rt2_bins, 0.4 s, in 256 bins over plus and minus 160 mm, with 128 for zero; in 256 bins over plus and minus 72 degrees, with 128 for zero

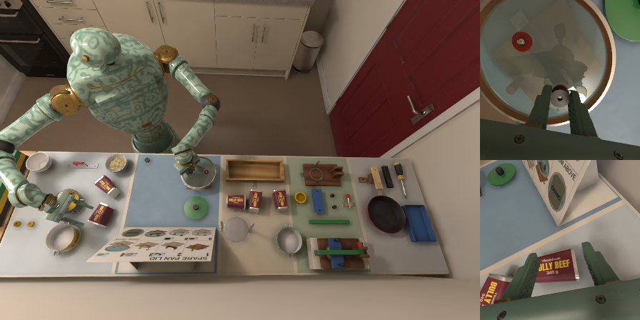R 519 -401 141, 54 45 -71, 65 -76 1, 60. L 548 67 76, 0 0 -100, 17 -99 0, 24. Base. Camera 1009 -11 1139, -32 27 -91, 56 83 5

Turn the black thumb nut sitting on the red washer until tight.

0 128 128 128 128 128 128 116 129 129 128 128 128 129 163 128 128 128
